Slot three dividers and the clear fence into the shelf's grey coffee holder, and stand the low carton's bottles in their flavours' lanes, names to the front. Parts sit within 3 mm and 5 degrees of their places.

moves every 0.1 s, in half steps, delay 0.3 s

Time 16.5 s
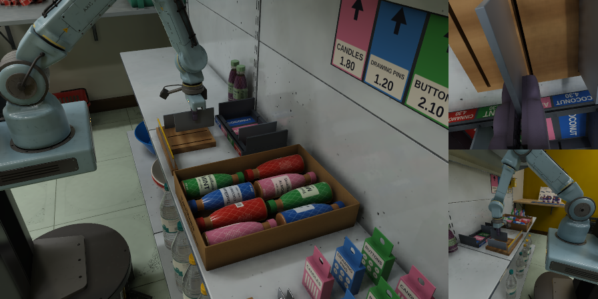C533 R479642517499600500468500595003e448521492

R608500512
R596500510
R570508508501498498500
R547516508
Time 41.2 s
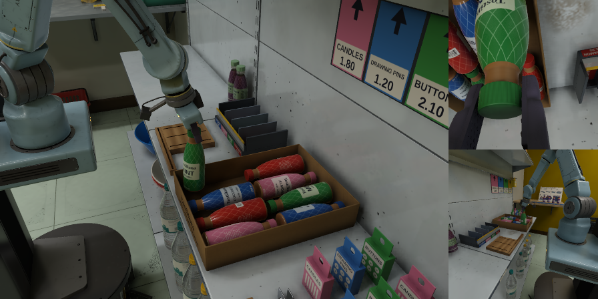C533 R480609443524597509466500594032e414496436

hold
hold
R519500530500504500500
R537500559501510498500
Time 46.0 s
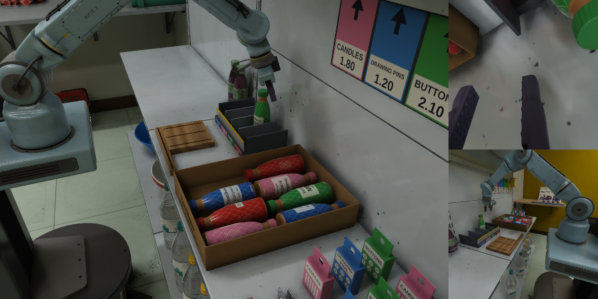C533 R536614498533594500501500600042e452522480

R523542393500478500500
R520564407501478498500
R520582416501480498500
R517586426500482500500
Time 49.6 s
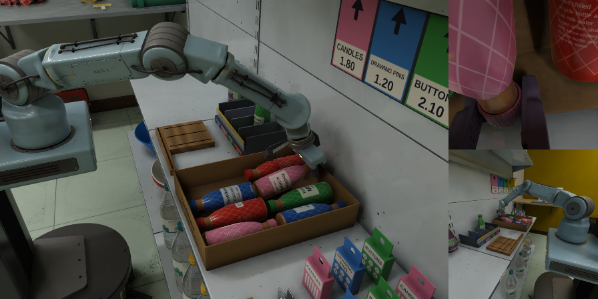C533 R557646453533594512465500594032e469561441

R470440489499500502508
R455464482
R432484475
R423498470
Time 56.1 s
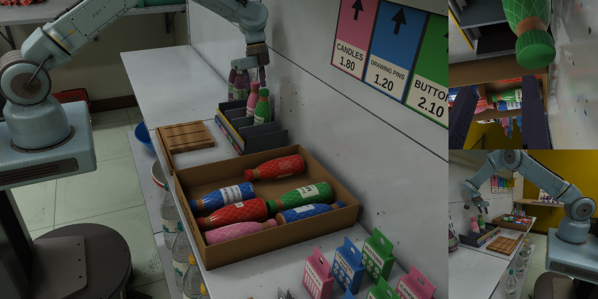C533 R528614510513595472593499538042e450531504

R507500380512554499500
R506500377512554499500
R507502380510554498500
R507512385511554496500
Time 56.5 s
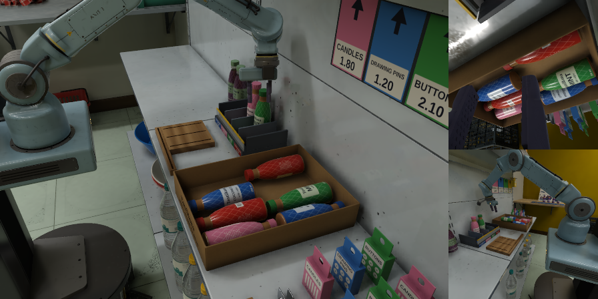C533 R529614480500598478600498490042e456530486

R507526389509556496500
R507542394510554494500
R507556398509554491500
R508564396507554490500
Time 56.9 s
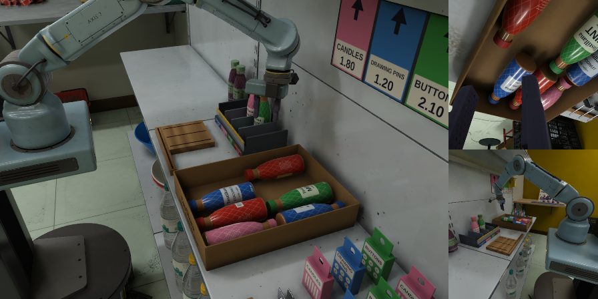C533 R531616454494599488586499450042e461534471

R510564402506552492500
R508560410506550492500
R507550425505542494500
R504532453503526495500
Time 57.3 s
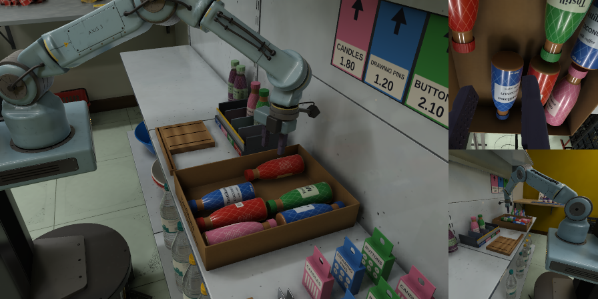C533 R533626434496600495562499422042e465541461

R502514479
hold
R501500503500500500500
hold
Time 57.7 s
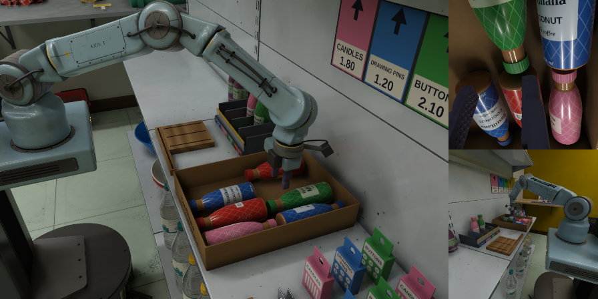C533 R534638417500600500534500406042e468551450

R500500500
R495512497
R483538494
R478558491e501512485
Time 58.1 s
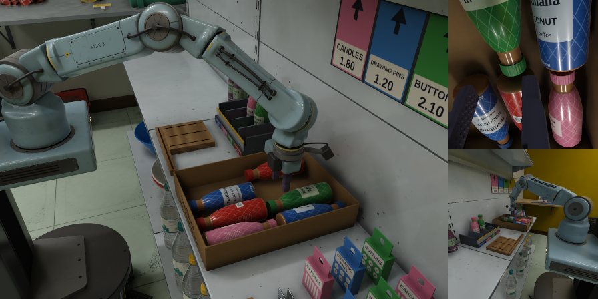C533 R534638417500600500534500406042e468551450

R479562492e503518486
R487560495
R496558500
R500544500
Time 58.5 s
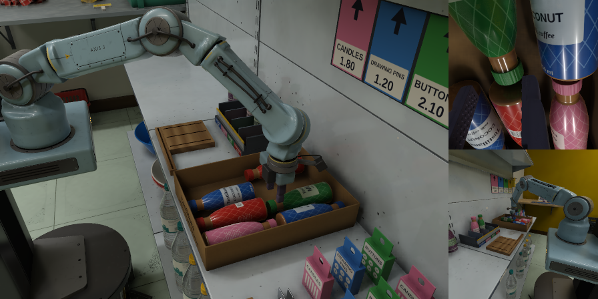C533 R530648415500600500534500406042e468554447

R498524504
R499508506
hold
hold
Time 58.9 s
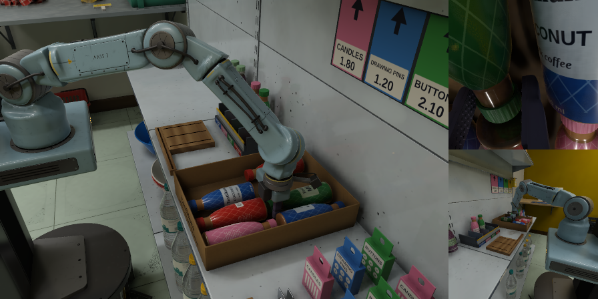C533 R529658415500600500534500406042e470560447

R500500500500500500489
hold
hold
hold
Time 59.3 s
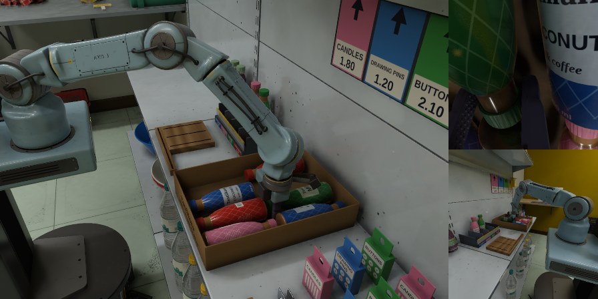C533 R529658416500600500534500406041e470560447

R500500500500500500497
hold
hold
R498476499
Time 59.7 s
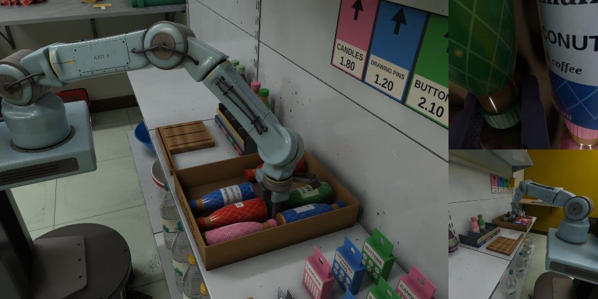C533 R529658416500600500534500406032e470560447

R496448498
R495422497
R490408497
R487400495
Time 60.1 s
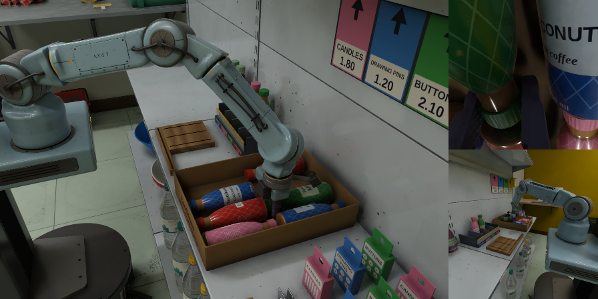C533 R529655416500600500534500406032e470559448

R488406494
R491422495
R498442499500500500508
R530464511
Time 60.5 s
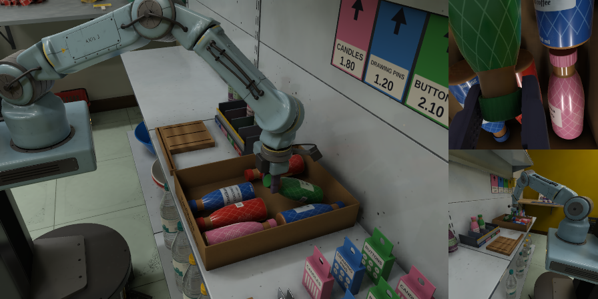C533 R527635415500600500534500406032e465545449

R564484524
R579500529
R573508528
R545496518
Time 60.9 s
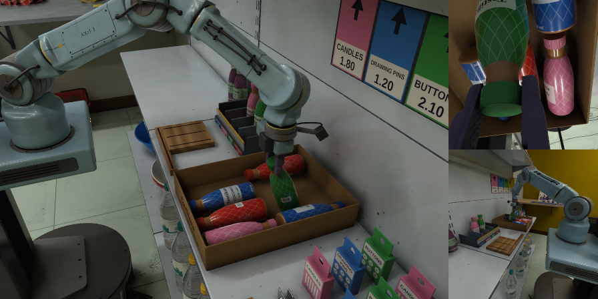C533 R533623417500600500535500406032e465543451

R517474506501500498490
R504436502
R500410500500500500500
R500410500
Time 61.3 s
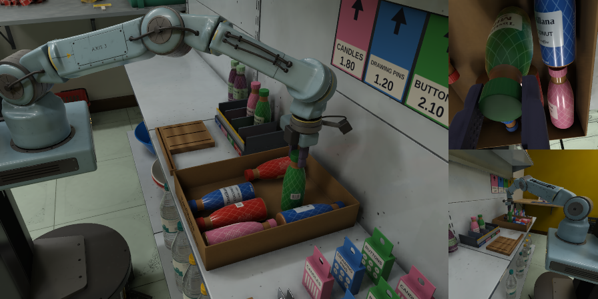C533 R543622421500600500535500406032e469553450

R500428500
R500460500
R500486500
hold
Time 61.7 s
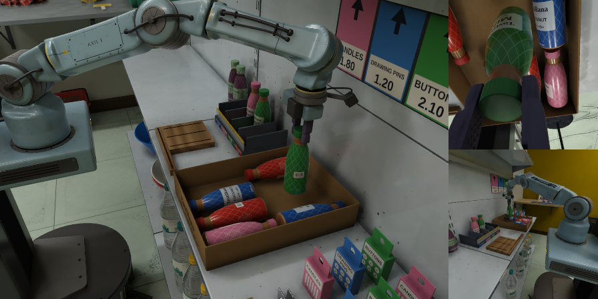C533 R543605421500600500535500406032e467549449

hold
hold
hold
R490498529500478500500
R482500558500454500500
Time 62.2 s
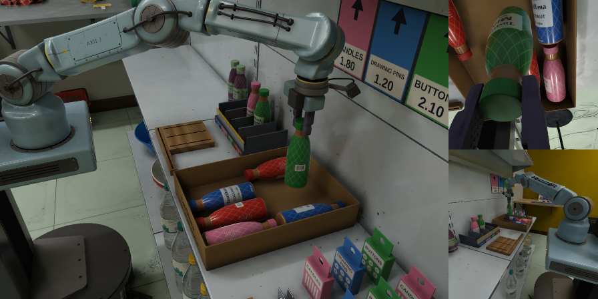C533 R543602421500600500535500406032e467548449

R479496577500444500500
R479498572499444502500e477448536
R477498571502442501500e476452530
R478496574502440501500e477458531
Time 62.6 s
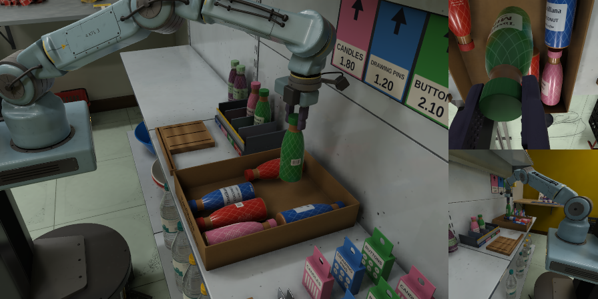C533 R540602432500600499559499420032e463538457

R478498574499440502500
R477498571499442502500
R477496571502442501500
R477498571502442501500
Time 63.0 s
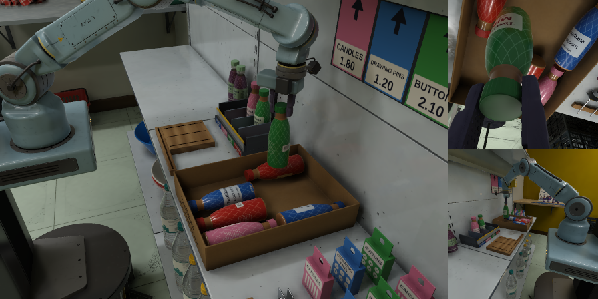C533 R535602448500600499589500454032e458529464

R478498574500442500500
R479498572500442500500
R478498570499442502500
R480498571499442502500
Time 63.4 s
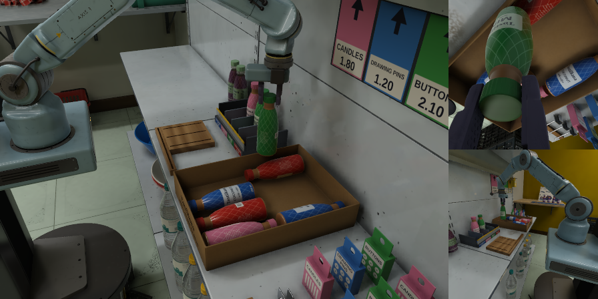C533 R531602462500600500600500492032e455524468

R479498572500442500500
R477498571500444500500
R476498573499442502500
R479500572499442502500
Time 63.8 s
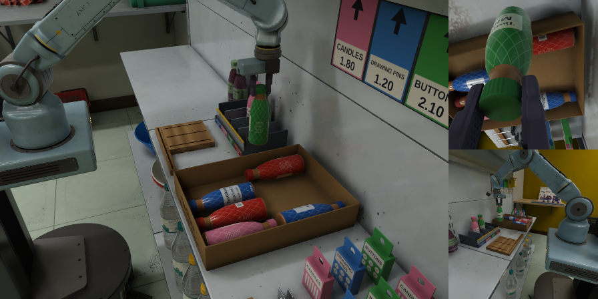C533 R526602478500600500593500536032e451520473

R480502571500444500500e494496512
R479502572500442500500
R477502571500442500500
R477502571500442500500
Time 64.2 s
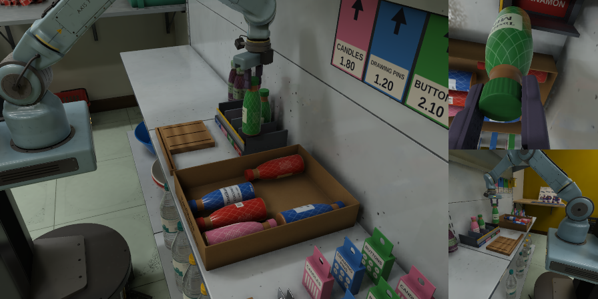C533 R521602496501600500564500577032e448517478

R480502566500446500500
R484502559499454502500
R489500535500474500500
R497498510500492500500
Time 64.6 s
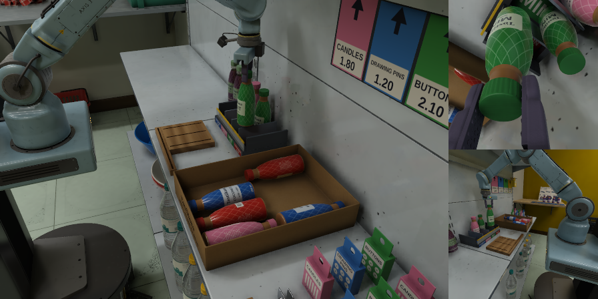C533 R516603511501600500525500597032e447517482

hold
R500500500
R500502500
R504516502
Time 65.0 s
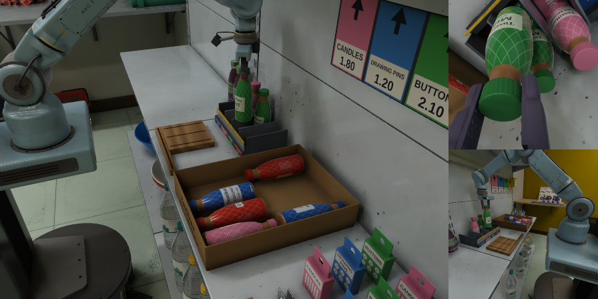C533 R515603516501600500513500599032e447518484

R508534502
R510550503500498500500
R507556504
R504558502
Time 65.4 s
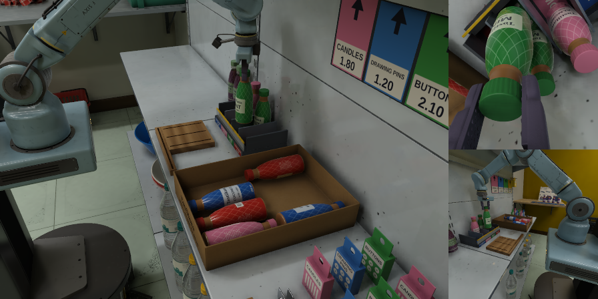C533 R515606516501600500514500599032e448519484

R502552501
R500542500
R498528499
R498512499
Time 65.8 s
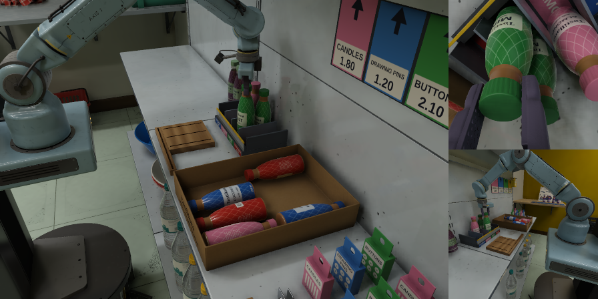C533 R517619516501600500513500599032e453525486

hold
hold
hold
hold
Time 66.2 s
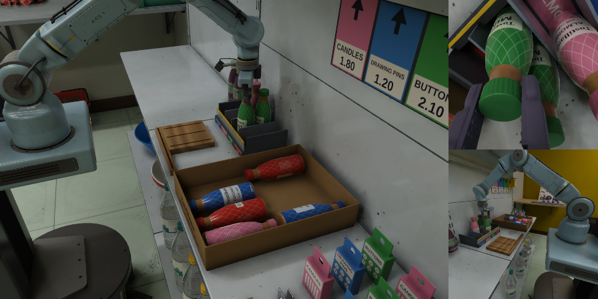C533 R516624516501600500513500599032e455528486

hold
hold
hold
hold
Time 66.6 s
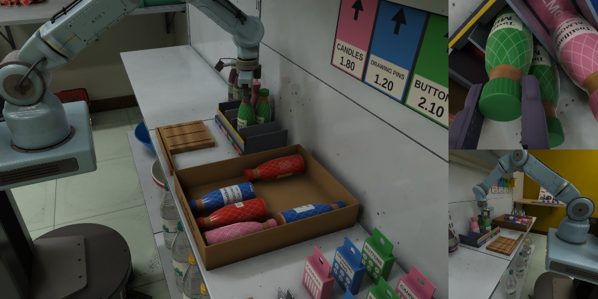C533 R516624516501600500513500599032e455528486

hold
hold
hold
hold
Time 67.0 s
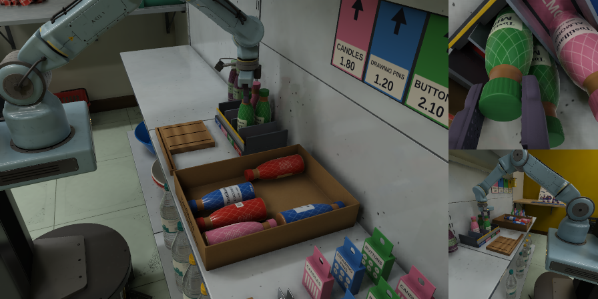C533 R516624516501600500513500599032e455528486

hold
R500504500500500500510
hold
hold
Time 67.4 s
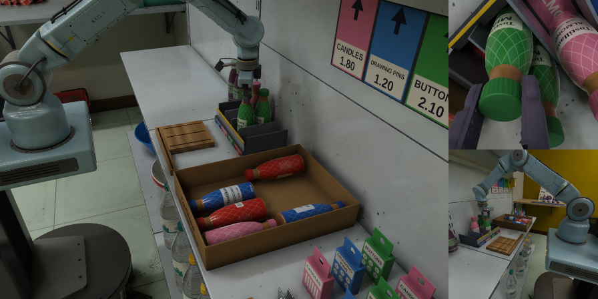C533 R516624516501600500513500599032e455528486

hold
R500490500
R501466503
R489452495500498500500
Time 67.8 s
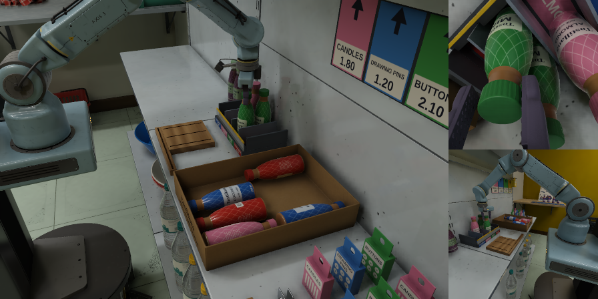C533 R516624516501600500513500599042e455528486

R459458470500490500500
R443482440500484500500e467444450
R451510415500478500500
R475536400499476502500
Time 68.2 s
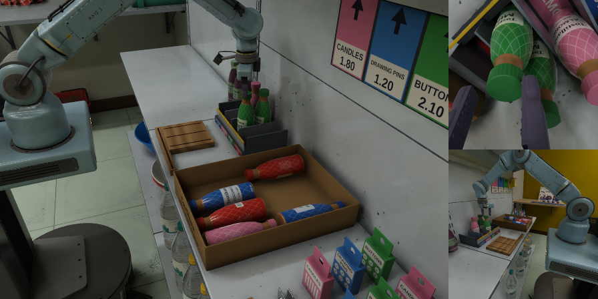C533 R513616514501600500510500600042e450521484

R498546394499476502500
R515548391499476502500
R520546394499478502500
R516548394500478500500
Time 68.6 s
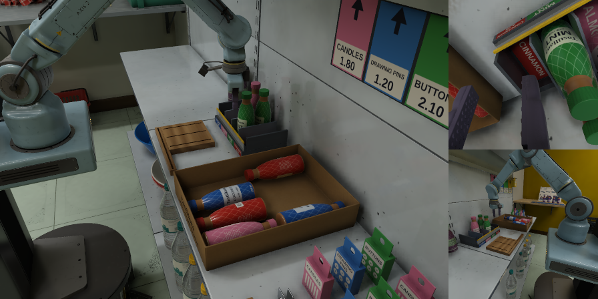C533 R506621496501600500494500600042e448516473

R508546392500478500500
R500544394499480502500
R496534415500482500500
R494524441500488500500
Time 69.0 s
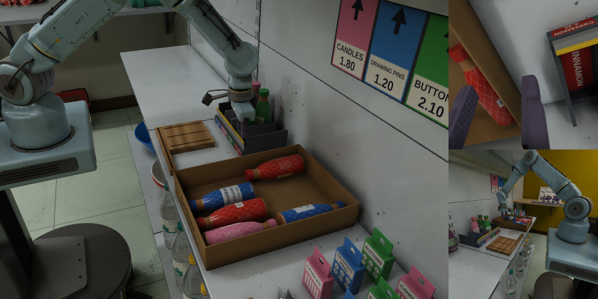C533 R510632469500600500475500597042e454523455

R496512469498494499500
hold
hold
R500500500
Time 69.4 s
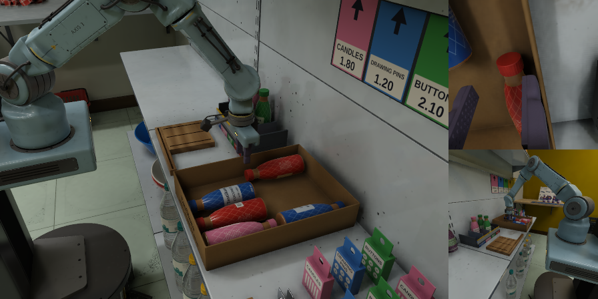C533 R509638455500600500466500594042e454527445

R505510503
R517532506
R524554510e532550498
R522562509e532556498
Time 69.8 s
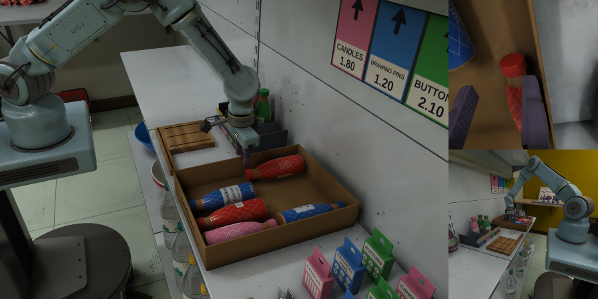C533 R509639456500600500465500594042e455527446

R517562506e529552504
R509556505e524544506
R502546501e517534502
R499530497e509520500
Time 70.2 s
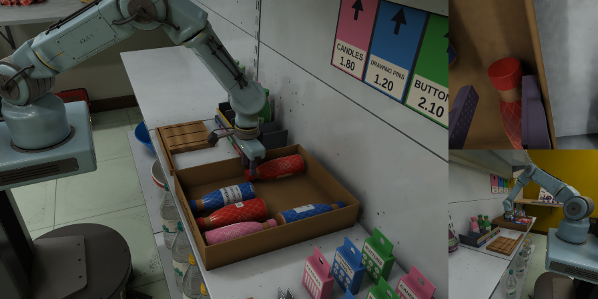C533 R514650457500600500466500594042e460535446

R500512496e505510498
R502504496e502504496
hold
hold
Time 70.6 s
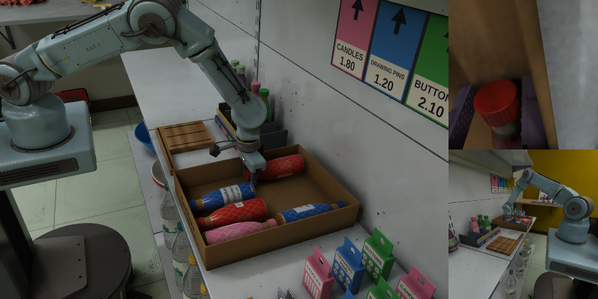C533 R514658457500600500465500594042e464543446

R500498500500500500489
hold
hold
R500500500500500500497
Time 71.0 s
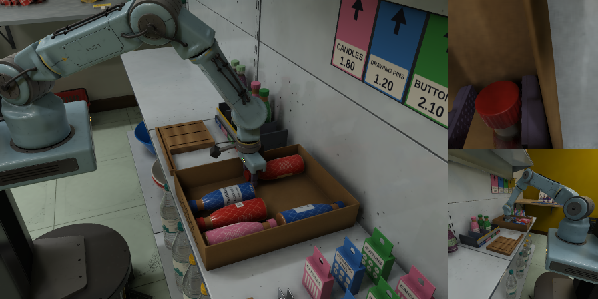C533 R514659457500600500466500594041e464544446

hold
hold
R501476498502500496500
R503448499504500493500
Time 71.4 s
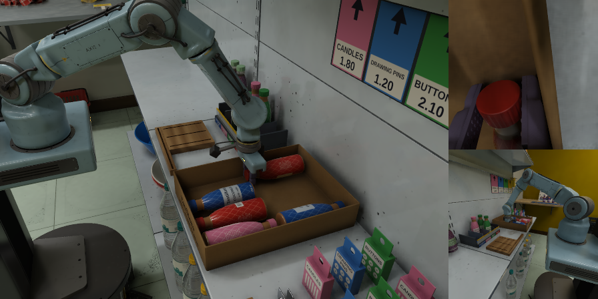C533 R514658457500600500466500594032e464543446

R512422504504500488500
R524410510505500487500
R537404515505500485500
R547404517506500483500
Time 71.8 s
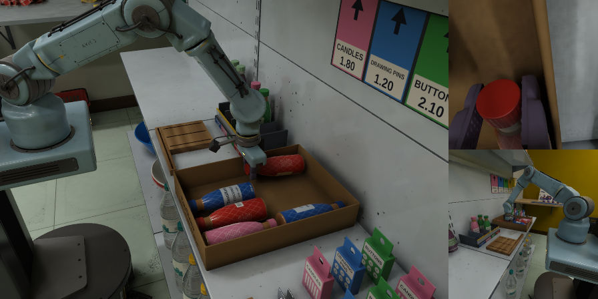C533 R516649457505600502466500594032e460536445

R539420515506500483500
R532436512506500483500
R548462515505500485500
R571484525504500488500
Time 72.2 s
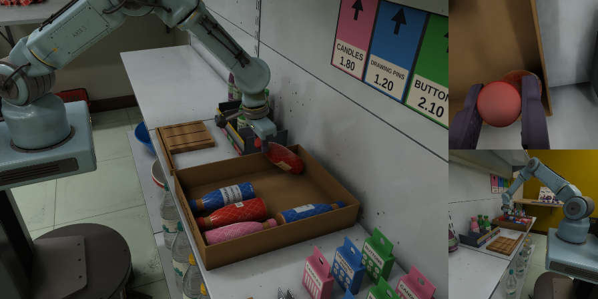C533 R523631460515599506466500594032e455528445

R577502530
R571508527
R545496518
R518476509500500500468
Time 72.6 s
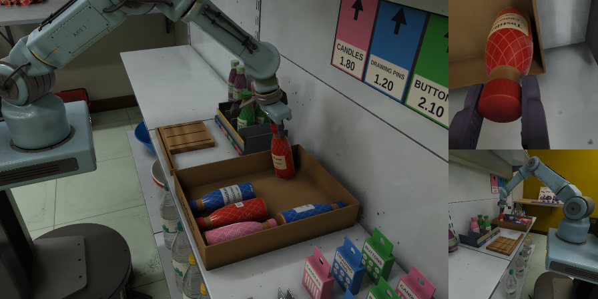C533 R538623465524597509465500594032e457530447

R504434502501500498500
R498408499
R498410499
R500428500
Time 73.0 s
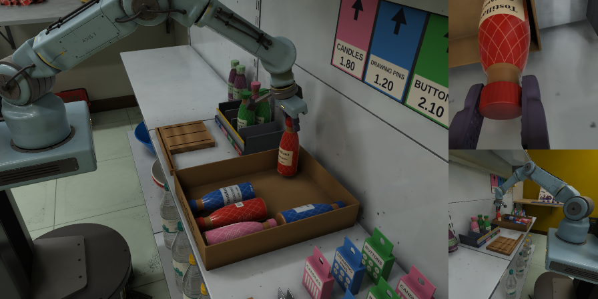C533 R544620468524597509465500594032e460534449

R500460500
hold
hold
hold
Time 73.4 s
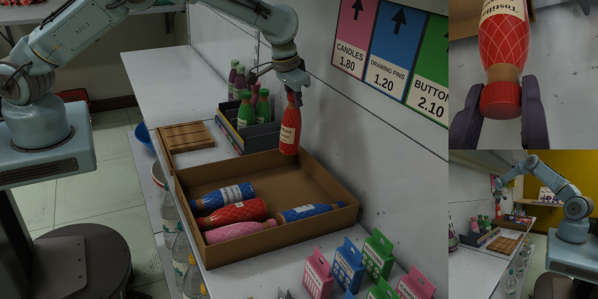C533 R543602468524597509465500594032e455526450

hold
R467500508500504500500
R430500518500506500500
R410496535498508499500
R404498552500510500500
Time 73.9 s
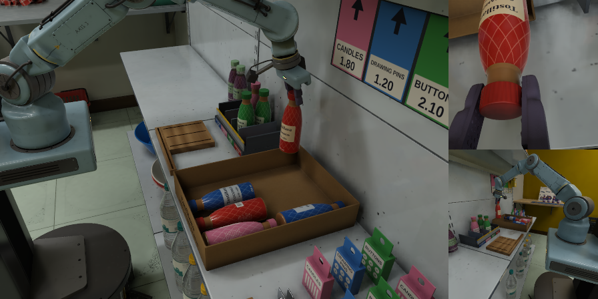C533 R543602468524597509466500594032e453523450

R407498572500510500500e450444537
R415498580500510500500e456454547
R423500585500510500500
R440500579500508500500
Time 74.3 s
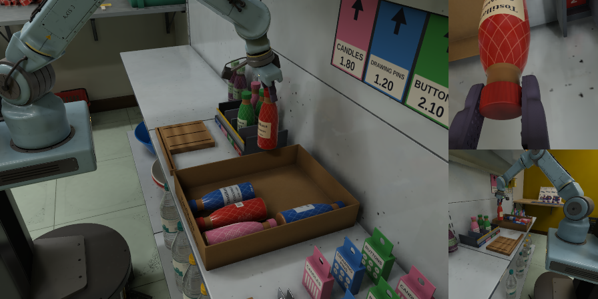C533 R523602477526596508472500596032e441509456

R486500563499504502500
R536500545499502502500
R560502533500502500500
R565502526
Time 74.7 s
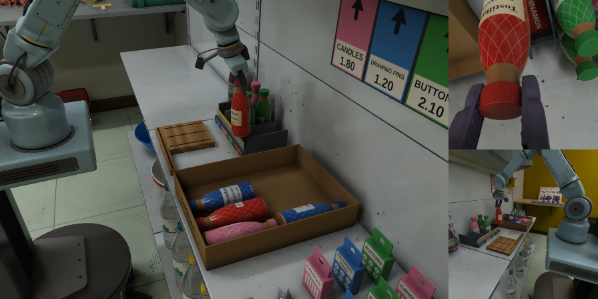C533 R508602494526596506479500598032e436504467

R567502523
R567502523
R562500523
R555500519
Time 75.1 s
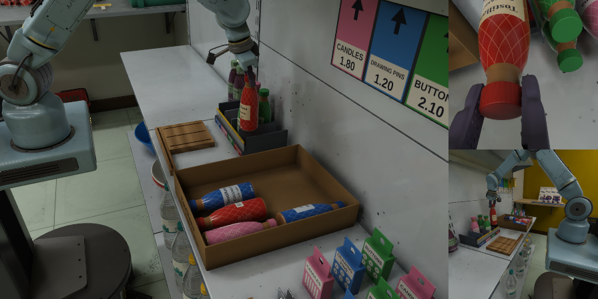C533 R521603501525597505480500598032e445513472

R534500513
hold
hold
hold
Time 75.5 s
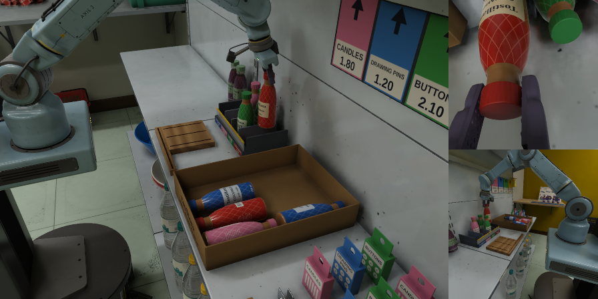C533 R533604506525597505480500598032e451520475

R500516500
R502536501500502500500
R502552501
R500558500
